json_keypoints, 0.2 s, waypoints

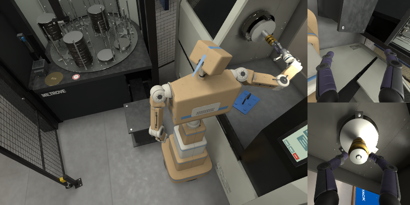R 305 -778 1347, 100 0 0, 0 48 88, 53, tips 0 -35 146, 0 34 146. L 146 267 776, 79 -12 -60, 59 40 70, 126, tips 0 75 146, 0 -74 147. Base. Camera -732 432 2433, 57 -9 -82, -24 -97 -6
{"right": {"points": [185.1, -777.7, 1347.4, 305.0, -795.5, 1315.3, 305.2, -761.0, 1379.2], "thumb": [0.0, -34.9, 145.7], "index": [0.0, 34.4, 146.4]}, "left": {"points": [51.5, 281.1, 847.8, 189.7, 295.6, 826.9, 103.0, 237.4, 724.6], "thumb": [0.0, 74.6, 146.0], "index": [0.0, -74.1, 146.5]}, "base": [0.0, 0.0, 0.000]}

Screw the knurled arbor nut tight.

{"right": {"points": [184.7, -776.6, 1347.3, 304.3, -814.2, 1341.2, 305.1, -741.9, 1353.7], "thumb": [0.0, -35.0, 145.7], "index": [0.0, 35.0, 146.4]}, "left": {"points": [51.6, 281.3, 848.1, 189.7, 296.1, 826.5, 102.8, 237.3, 724.8]}, "base": [0.2, -0.7, 0.000]}
